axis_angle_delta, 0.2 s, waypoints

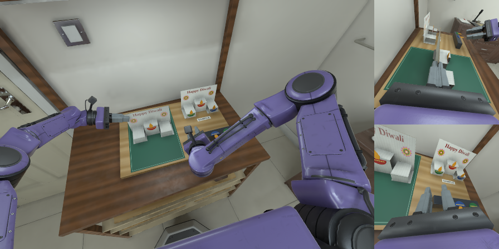R 491 -147 130, 88 -15 -45, 9 -87 48, 26. L 648 137 133, 3 -94 -34, -100 -3 0, 0. Base. Head -15 51. Camera 123 -20 667, 61 -16 -78, -26 -97 0

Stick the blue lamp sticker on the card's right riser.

right position: -2.3 -4.0 -1.3; rotation: -0.96 -0.25 0.16 27.9
left position: 0.0 0.0 -0.1; rotation: 0.69 0.71 -0.13 0.2; gripper: 0.0
base: 0.0 0.0 0.0
head: 0.1 0.0
